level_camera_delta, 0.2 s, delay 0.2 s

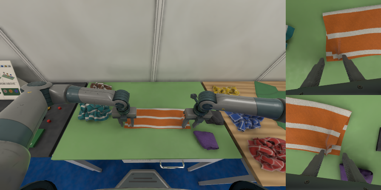R 292 635 304, 0 100 0, 100 0 0, 56. L -100 635 313, 0 100 0, 100 0 1, 57. Base. Head 0 48. Camera 1468, 0 75 67, 100 0 0

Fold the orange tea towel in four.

R482468508500513500500 L518469500 B500500500
